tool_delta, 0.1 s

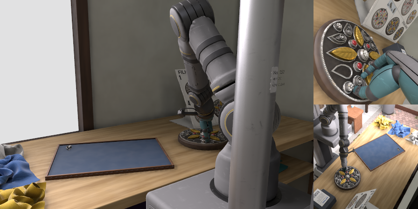R 193 337 981, 14 99 -3, 32 -1 95, 12, tips 12 21 104, 13 53 106, 6 37 59. Base. Camera 373, 0 21 98, 100 0 0

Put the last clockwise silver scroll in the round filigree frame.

R499500498500500500503t501498500i499502500m500500500 B500500500
